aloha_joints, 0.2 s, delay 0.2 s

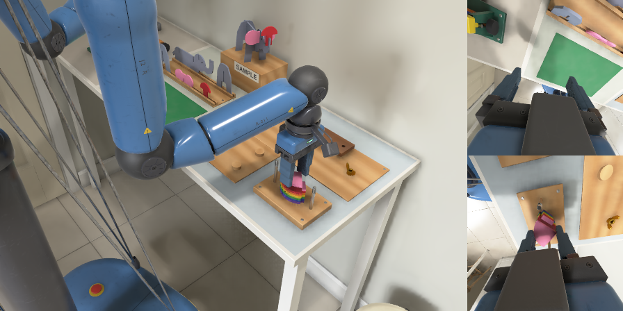R joints 28 -7 112 0 -105 -105, 353 -362 79, 0 0 -100, 97 -22 0, 44. L joints 12 15 97 0 -112 -12, 506 308 140, 0 0 -100, 0 -100 0, 94. Torso joints 741. Base. Camera -284 -645 709, 62 44 -65, 59 -81 1
[0.213, 0.255, 1.698, 0.000, -1.954, -0.213, 1.00, 0.492, -0.120, 1.951, 0.000, -1.832, -1.836, 0.47, 0.741, 0.000, 0.000, 0.000]

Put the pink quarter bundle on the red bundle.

[0.213, 0.255, 1.698, 0.000, -1.954, -0.213, 1.00, 0.494, -0.119, 1.911, 0.000, -1.793, -1.838, 0.44, 0.741, 0.000, 0.000, 0.000]
